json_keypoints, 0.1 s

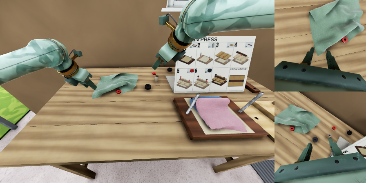R 638 -124 189, 58 20 -79, 65 -69 31, 56. L 629 220 74, 36 -17 -92, -41 -91 1, 41. Base. Head -3 41. Camera 244 -4 364, 75 -4 -66, -5 -100 0
{"right": {"points": [568.0, -148.5, 283.3, 613.3, -97.8, 177.4, 662.9, -150.6, 200.6]}, "left": {"points": [585.6, 239.6, 183.8, 616.3, 191.7, 73.9, 641.2, 247.4, 73.5]}, "base": [0.0, 0.0, 0.000], "head": [-0.050, 0.721]}

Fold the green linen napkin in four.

{"right": {"points": [568.2, -148.7, 283.1, 613.4, -97.9, 177.2, 663.0, -150.6, 200.3]}, "left": {"points": [605.2, 230.2, 199.2, 620.4, 186.6, 83.7, 647.2, 246.9, 83.3]}, "base": [0.0, -0.1, 0.000]}
